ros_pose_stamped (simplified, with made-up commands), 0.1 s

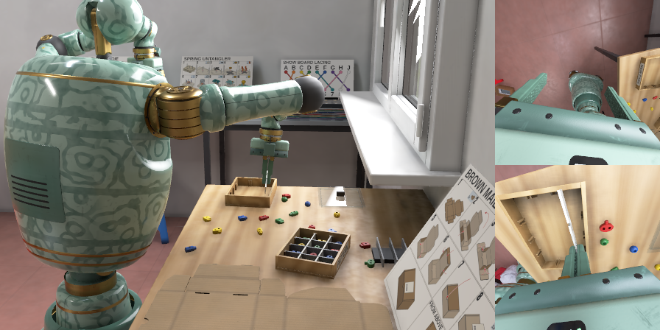R 510 -215 60, -18 0 -98, 47 -88 -9, 2. L 487 219 283, 0 0 -100, 0 -100 0, 110. Base. Camera -831 -987 574, 81 51 -29, 53 -85 -1
right_pose: {position: {x: 0.5103, y: -0.2152, z: 0.0604}, orientation: {x: -0.965, y: -0.244, z: 0.089, w: 0.024}}
right_gripper: {position: 0.0021}
left_pose: {position: {x: 0.4874, y: 0.2189, z: 0.2831}, orientation: {x: 1.000, y: 0.000, z: 0.000, w: 0.000}}
left_gripper: {position: 0.1100}
base: {forward: 0.0000, left: 0.0000, turn_left: 0.000}

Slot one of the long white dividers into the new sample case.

right_pose: {position: {x: 0.5044, y: -0.2025, z: 0.0592}, orientation: {x: -0.950, y: -0.289, z: 0.098, w: 0.061}}
right_gripper: {position: 0.0002}
left_pose: {position: {x: 0.4873, y: 0.2188, z: 0.2831}, orientation: {x: 1.000, y: 0.000, z: 0.000, w: 0.000}}
